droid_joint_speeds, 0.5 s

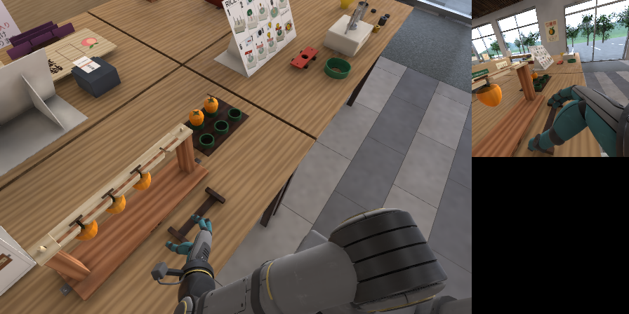R joints -56 17 -6 128 114 -70 28, 411 130 136, 80 -5 -60, -6 -100 0, 68, tips 12 -2 105, 18 79 105, 3 79 105. Torso joints 512. Base. Camera 213 255 757, 30 -49 -82, -80 -60 6

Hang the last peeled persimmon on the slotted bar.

[0.00, -0.01, 0.00, 0.01, 0.00, 0.00, 0.00, 0.15, 0.000, 0.000, 0.000, 0.000, 0.000, 0.000, 0.000, 0.000, 0.000, 0.000, 0.000, -0.073, 0.000]
